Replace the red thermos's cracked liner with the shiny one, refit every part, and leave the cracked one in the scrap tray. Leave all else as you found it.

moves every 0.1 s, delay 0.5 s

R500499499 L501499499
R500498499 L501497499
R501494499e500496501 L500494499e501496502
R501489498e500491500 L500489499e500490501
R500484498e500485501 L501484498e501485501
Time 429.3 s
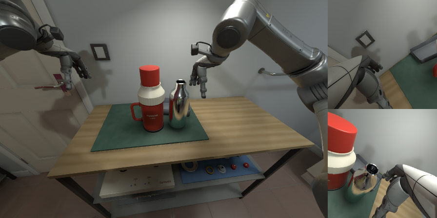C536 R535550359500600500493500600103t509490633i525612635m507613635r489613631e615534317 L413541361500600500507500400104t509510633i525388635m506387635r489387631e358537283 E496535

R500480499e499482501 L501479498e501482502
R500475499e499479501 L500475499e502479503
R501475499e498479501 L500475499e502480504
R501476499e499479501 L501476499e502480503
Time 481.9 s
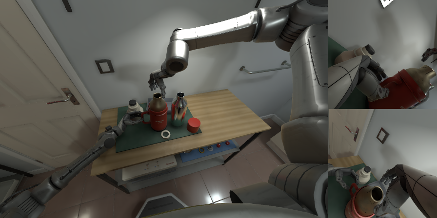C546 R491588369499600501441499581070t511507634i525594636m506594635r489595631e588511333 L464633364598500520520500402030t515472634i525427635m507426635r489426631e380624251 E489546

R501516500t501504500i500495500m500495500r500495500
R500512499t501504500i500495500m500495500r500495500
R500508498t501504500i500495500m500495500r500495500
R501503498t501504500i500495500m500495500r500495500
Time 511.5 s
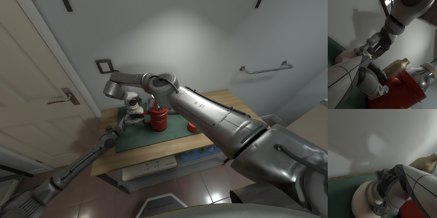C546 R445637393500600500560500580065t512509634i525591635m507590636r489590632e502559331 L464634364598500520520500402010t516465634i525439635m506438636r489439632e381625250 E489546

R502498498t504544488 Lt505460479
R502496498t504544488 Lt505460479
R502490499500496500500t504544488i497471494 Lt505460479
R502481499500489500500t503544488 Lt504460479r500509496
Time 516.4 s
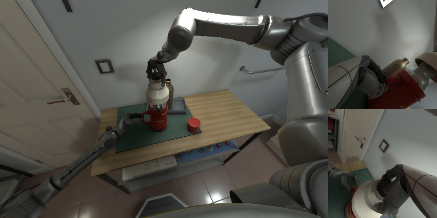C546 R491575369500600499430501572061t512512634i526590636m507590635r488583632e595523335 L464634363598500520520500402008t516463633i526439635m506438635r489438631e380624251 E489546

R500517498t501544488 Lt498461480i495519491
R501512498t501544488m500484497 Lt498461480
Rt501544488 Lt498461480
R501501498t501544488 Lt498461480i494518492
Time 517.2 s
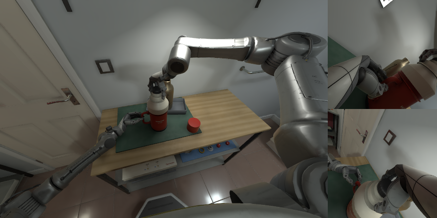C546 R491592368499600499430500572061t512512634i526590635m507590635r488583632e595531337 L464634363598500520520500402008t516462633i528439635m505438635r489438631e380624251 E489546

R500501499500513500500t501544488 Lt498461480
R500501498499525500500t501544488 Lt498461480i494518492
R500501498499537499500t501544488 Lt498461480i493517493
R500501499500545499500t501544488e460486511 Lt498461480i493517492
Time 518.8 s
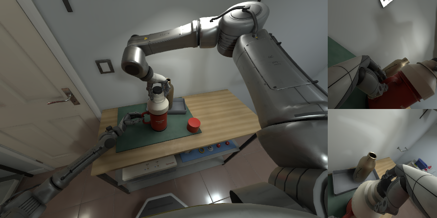C546 R491592368499600499590501544061t512512634i526589635m507590635r488583632e548514341 L465634364598500520520500402008t516463633i527439636m505438635r489438631e381624251 E489546

R503501500499552500500t502545488e504524509 Lt497462480i498523489m500512494
R503501500499552500500t502545488 Lt497462480
R503501499499551499500t502545488 Lt497461481i495520491
R503501499499552499500t502545488 Lt496461480i499523489
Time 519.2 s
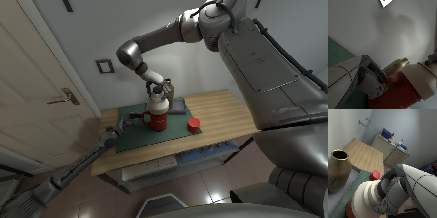C546 R491592368499600499595500469061t512512634i526589635m507590635r488583632e537514340 L465634364598500520520500402008t516462633i523438636m506438635r489438631e381624251 E489546

R503501499500552500500t502545488 Lt496461480i501524488
R503501499499552500500t502544488 Lt496462480i498522489
R503501499499552500500t502544488 Lt496461480i495519491
R503501499499552500500t502544488 Lt496461480i496520491
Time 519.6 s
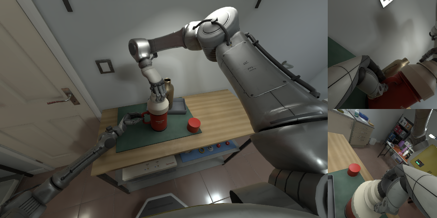C546 R491592368500600499547499411061t512512634i526589635m507590635r488583632e542522343 L465634364598500520520500402008t516463633i520439635m506438635r489438631e381624251 E489546

R503501499499552501500t502544488 Lt496461481i495519492
R503501499499552501500t502544488 Lt496461481i499522490
R503501499499552501500t502544488 Lt496461480
R502501498499552501500t502544488e532479484 Lt496461480i497520490
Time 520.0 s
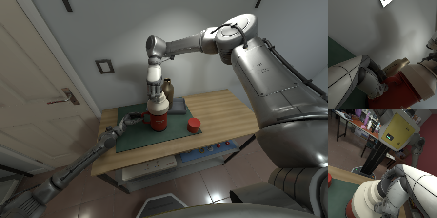C546 R491593368500600500480500402061t512512634i526590635m507590635r488583632e555524344 L465634363598500520520500402008t516463633i527439635m506438635r489439631e381624251 E489546

R502501498500550500500t502544488 Lt495461480i497521490
R501501498500542500500t502544488 Lt495461481i496520491
R501501499500531501500t502544488 Lt496461480i492516493
R501500499500517501500t502544488 Lt496460480m500510495
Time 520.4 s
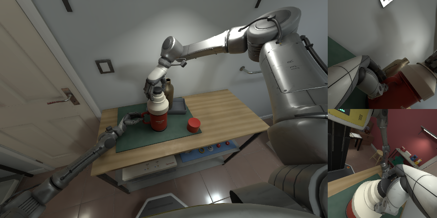C546 R491593369500600499412500452061t512512634i526590635m507590635r488583632e580518339 L464634363598500520520500402008t516463633i524439635m506438635r489438631e380624251 E489546

Rt502544488 Lt495461480i498521490
Rt502544488 Lt495461481i497520491m500511495
Rt502544488 Lt495461480
R501498498t502544488 Lt496460480i494517492
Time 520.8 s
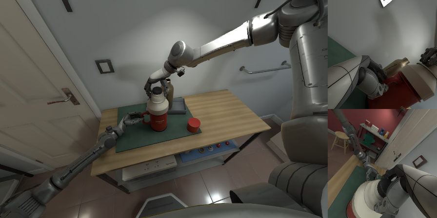C546 R491593369500600499400500507061t512512634i526590635m507590635r488583632e585508333 L464634364598500520520500402008t516463634i525439635m506439635r489439631e380624251 E489546

Rt502544488 Lt496460480i492516493
R500499499t502544488 Lt496460480
Rt502544488 Lt496461480i493518491
Rt502544488 Lt496461481i494520491
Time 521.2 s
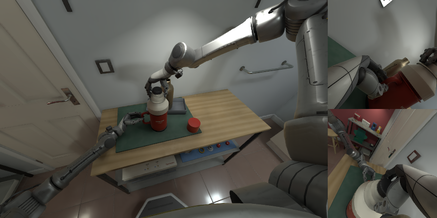C546 R491593368499600499401500516061t512512634i526590636m507590635r488583632e585504331 L464634364598500520520500402008t516464634i530440635m506439635r489439631e380624251 E489546

Rt501542490i497472495 Lt496461480i496521490
R501500499t500521497i498487499m500493499 Lt495461480i499522489
R501501499500499500500t500500499i500500501m500500501 Lt495461480i502524488
R501501498500498500500t500499500i500501500m500501500r500501500 Lt495461480
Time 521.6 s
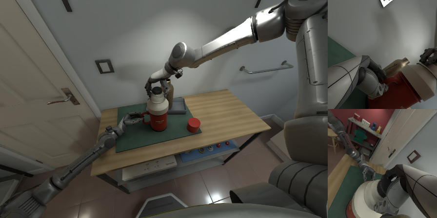C546 R491593368499600499401500516061t512512634i526590636m507590636r488583632e585504331 L464634363598500520520500402008t516463633i526439635m506439635r489439631e380624251 E489546

R501501498500496500500 Lt495461481i499522490
R501501499500489500500t500500501i500500499m500501499r500502500 Lt495461480i498520490
R500500499500480500500t500499500i500501500m500501500r500503500 Lt494461480
R500500499500468501500t499496500i500505500m500505500r500506500 Lt494461480
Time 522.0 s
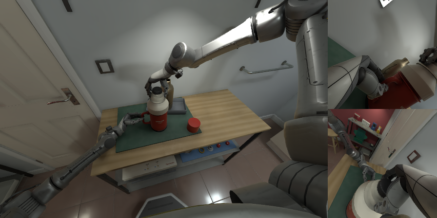C546 R491593369499600499401500516063t512511634i526591636m507591636r488583632e585504331 L464634363598500520520500402008t516463633i522439635m506439635r489439631e380624251 E489546

R501499499500458501500t499492499i499508500m500509500r500512500 Lt494461480i497519491
R501499499500452501500t499491500i499510500m500510500r500514500 Lt494461480
R499499498500451500500t499494500i499507500r500512500 Lt494461480
R499499498501451500500t500498500i499502500m499502500 Lt494461481i496518492
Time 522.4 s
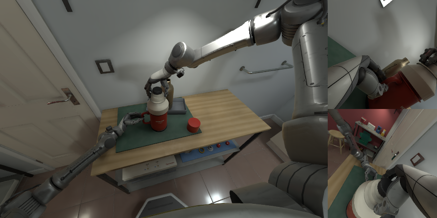C546 R491593369500600499400500499068t512509634i526593635m507593635r488584632e585509334 L464634364598500520520500402008t516463633i525440635m506439635r489439631e380624251 E489546

R499499498501451500500t500501500i500498500m499499500 Lt494461480
R500499498500450500500i500497500m500497500e446510509 Lt494461480
R499499498500450499500t500501500 Lt494461480
R499499498501451499500 Lt494461480
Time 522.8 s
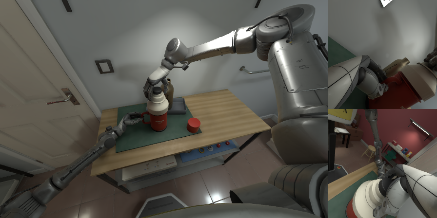C546 R491593368499600499423498436087t510500634i525603636m507603636r488599632e576521341 L464634363598500520520500402008t516463633i526440635m506439635r489439631e380624250 E489546

R500499498501451499500 Lt494461480
R501499498501451499500 Lt494461480
R500498499501450500500 Lt494461481
R500498499502450500500e472485492 Lt495461481
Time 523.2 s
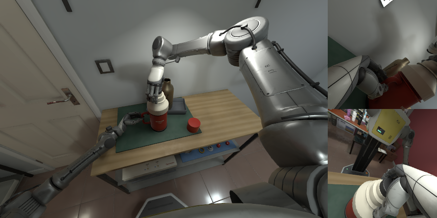C546 R491593368498600498487498401084t510501634i525601636m507601636r488601632e557525344 L464634363598500520520500402008t516463633i528440635m506439635r489439631e380624250 E489546

R500498498502451499500e475474488 Lt495461481
R501498498502451499500e482471487 Lt495461480
R501498499501450500500 Lt495461480
R502499499501450500500 Lt495461480i494519491
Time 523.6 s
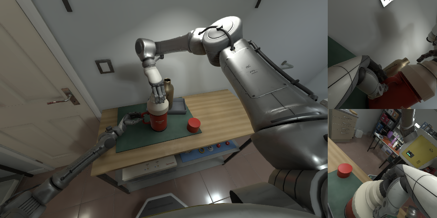C546 R491594368498600498550499413083t511501634i525601636m507601636r488601632e545525344 L464634363598500520520500402008t516463633i528440635m506439635r489439631e381624250 E489546

R502498499501451501500e507477492 Lt495461480
R501498499501451501500 Lt495461480
R501498499501451501500 Lt495461481i492518492
R501498499501451501500e528489498 Lt495460481
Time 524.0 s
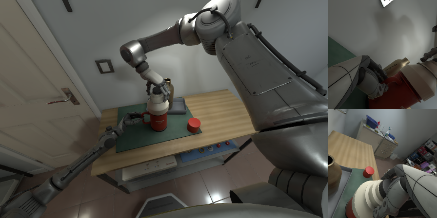C546 R491593368499600498598501479083t511501634i525601636m507601636r488601632e537512339 L465634363598500520520500402008t516463633i528440635m506439635r489439631e381625250 E489546

R502498499501451501500 Lt495460480i492519491
R502499499501457501500 Lt495461480i495521490
R501499498501466501500 Lt495461480
R501499498500479501500 Lt494461480i500523489
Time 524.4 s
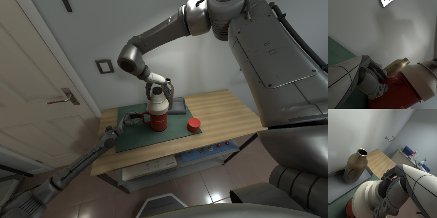C546 R491593368499600498586502551083t511501634i525601636m507601636r488601632e543502336 L464634363598500520520500402008t516463633i529440635m506439635r489439631e381625250 E489546

R501499499500492500500 Lt494461480
Lt494461480m500511494
Lt494461480i497521490
R501499498500500501500t500501500 Lt494461480
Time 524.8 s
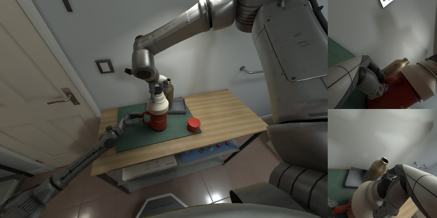C546 R491593368500600499537501593083t511501634i525601636m507601636r488601632e556499335 L464633364598500520520500402008t516463633i520439635m506439635r489439631e380624251 E489546

Rt501504500i500497500m500497500r501497500 Lt494461481i495520491
R502499499500501500500t501506500i500495500m500495500r501496500 Lt495460480i492517492m499510495
R501499499500502500500t501506500 Lt495460480
R500499499t501506500i500495500m500495500r500496500 Lt494460480i496521490r500506497
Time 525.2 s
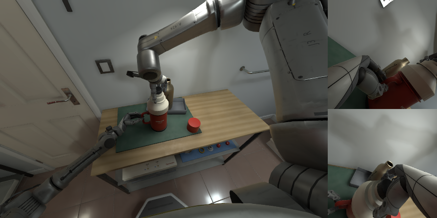C546 R491593368500600499530501595083t511501634i525601636m507601636r488601632e558499334 L464634363598500520520500402008t516463633i525440635m507439635r489439631e380624251 E489546

Rt501505501i500495500m500495500r500496500 Lt494461480
R501499499500501500500t500500501i500495500m500495500r500496500 Lt494461480i495520490
Ri500495500m500495500r500496500 Lt495460480i493518491r500505498
Rt500499500i500495500m500495500r500496500 Lt495460480
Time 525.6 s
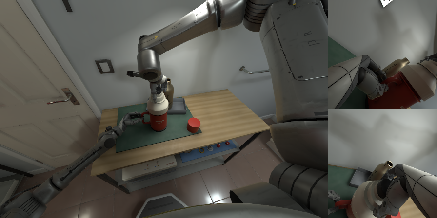C546 R491593368499600499531502595074t511507634i525597635m507596636r489598632e558499335 L464634364598500520520500402008t516463633i525439635m507439635r489439631e380624251 E489546

R501499499500503500500t500498500i499500500m500495500r500496500 Lt495460480
R501499498500506500500t500507500i499496500m500498499r500494500 Lt495461480i496521490
R500499498500514500500t501526498i499487499m499494499r500494500 Lt494461481i498522490
R500500498500526500500t503542493i499477497m499488497 Lt494461481i497521490
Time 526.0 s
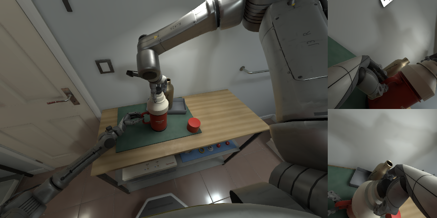C546 R491593368499600498532502595068t511507634i525591635m507591636r489593632e558499334 L464634364598500520520499402008t516464633i530441635m507439635r489439630e381624250 E489546

R501500499500538499500t503543491i499475496m499486497e468508503 Lt495460480i492518491
R501500499500547499500t503544490i498472495m500483496r500498500 Lt494461481i495521490
R500500499500552499500t503543489i498471494m500482496r500497500 Lt494461481i499523489
R501500500500554499500t503543489 Lt494461481
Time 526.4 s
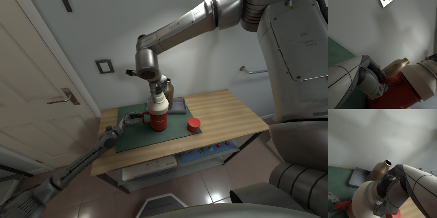C546 R491593368499600498543502590065t512508634i525590636m507589636r489587632e555499335 L464634363598500520520500402008t516464633i529440635m507439635r489439630e380624250 E489546

R502501500499554499500t503543489 Lt494461481
R502501499499554499500t503543490 Lt494461481i497522490
R502501499500555499500t503544490i497472495e491528509 Lt494461481i496521490
R502501500500554499500t503544490 Lt494461481
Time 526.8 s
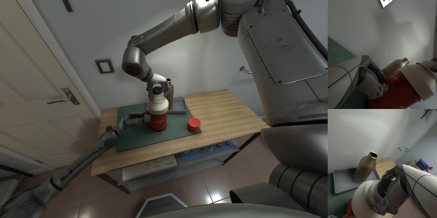C546 R491593368499600499589501545062t512511634i526590636m507589635r489584632e543504337 L465633364598500520520500402008t516463633i519439635m506439635r489439630e381624251 E489546

R502501500500554499500t503544490 Lt494461481i495520490
R503502500500554500500t503544490 Lt494461481i497522489
R503502500499554500500t503544490 Lt494461481
R503502500499554500500t503544490e529512506 Lt494461481i496521490
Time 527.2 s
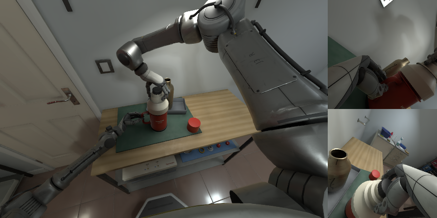C546 R491593368499600499594500466062t512510634i526589635m507589635r489582632e537515340 L464634364598500520520500402008t516463633i527440635m507439635r489439630e381625250 E489546

R503502500499550500500t503544490 Lt494461480i493519491
R503502499499543500500t503544490 Lt494461480
R503502500499535500500t503544490 Lt494461480
R503502500498529500500t503544490 Lt494461481i495521490
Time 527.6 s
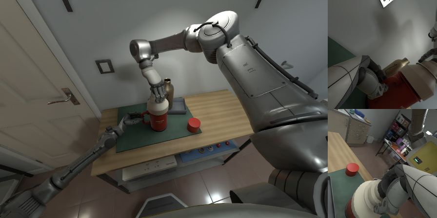C546 R490594368499600499540500408062t512510634i526589635m507589635r489582632e544524344 L465634364598500520520500402008t516463633i528440635m507439635r489439630e381624251 E489546

R503502499498523500500t503544490 Lt494461481
R503502499499520500500t503544490 Lt494461481
R503502499499518501500t503544490 Lt494461481i499523489
R503502499499518501500t503544490 Lt494461481
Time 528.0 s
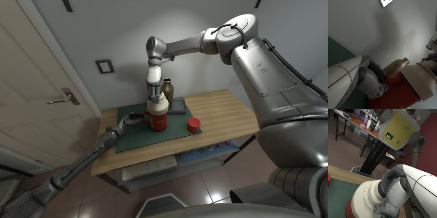C546 R490594368500600500477500403062t512510634i526589635m507589635r489582632e558524344 L464634364598500520520500402008t516463633i526439635m507439635r489439630e381624251 E489546

R503502499499518501500t503544490 Lt494461481
R503502499499518501500t503544490 Lt494461481
R502502499499518500500t503544490 Lt494462481i497522489
R502502499499519500500t503544490 Lt494462481
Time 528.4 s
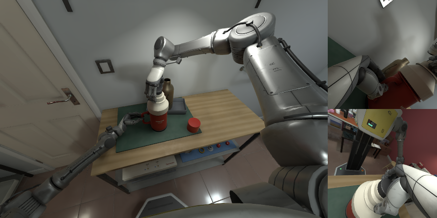C546 R490594368500600499448499414062t512510634i526589636m507589635r489582632e567523343 L465634364598500520520500402008t516463633i522439635m507439635r489439630e381624251 E489546

R502502499499516501500t503544490e512497496 Lt494462481i496521490
R503502499500511501500t503544490 Lt494461481i493519491
R503502499500509501500t503544489 Lt494461481
R502502499499508501500t503544489 Lt494461481i490518492
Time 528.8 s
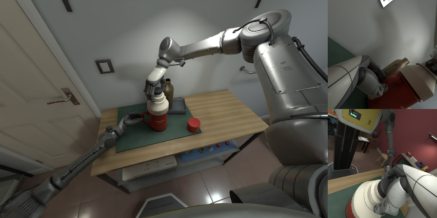C546 R490594368500600499429500430063t512510634i527589636m508589635r489582632e573521341 L464634364598500520520500402008t516463633i525439635m507438635r489438630e380624251 E489546

R502502499499508501500t504544489 Lt494461481i490519491
R502502499499508501500t504544490i495472494 Lt494462481i491520490
R502502499500508500500t504544490 Lt494463481i493523489m499512494
R502502499500508500500t504544490 Lt494464482i497525488m499513494
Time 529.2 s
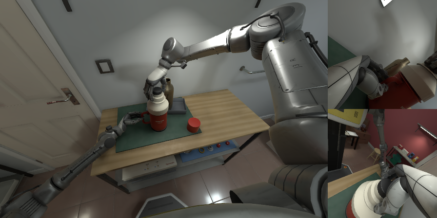C546 R490593368500600499419500442063t512510634i527589636m508589635r489582632e576518340 L464634364598500520520499402008t516463633i532440635m507439635r489438630e381625250 E489546

R502502500500509501500t504544490 L500498497500500500500t494464482i495524488
R502502500500509501500t504544490 Lt494464482
R500499499500498500500t504544490r500499500 L501499499t494464482
Rt504544490r500493498 Lt494464482
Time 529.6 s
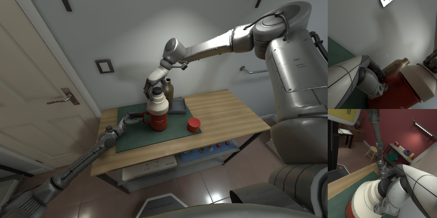C546 R490594368500600498414499448063t512510634i527589635m508589635r489582632e578518339 L464633364598500520520500402008t517461633i525438636m507437635r489437631e381625250 E489546

Rt504544490 Lt494463482
Rt504544490r500494499 Lt494463482
Rt504544490 Lt494463482
Rt502530496i498483498m500489498r500497500 L501499498t497475490i497516493m500508496r500504498
